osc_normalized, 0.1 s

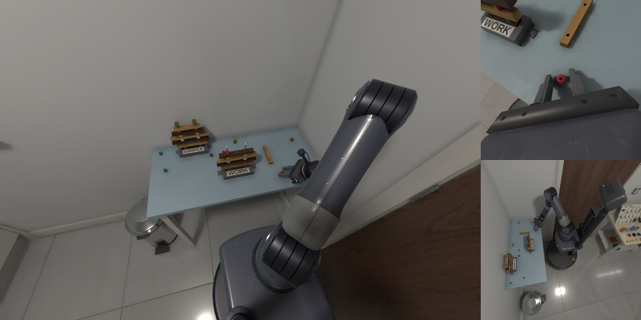R 412 -180 17, 54 45 -71, 64 -77 1, 34. Base. Head -14 53. Camera 13 134 720, 59 -15 -79, -25 -97 0

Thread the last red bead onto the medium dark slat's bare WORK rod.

[0.000, 0.000, 0.000, 0.000, 0.000, 0.000, 1.00, 0.000, 0.000, 0.000, 0.000, 0.000]
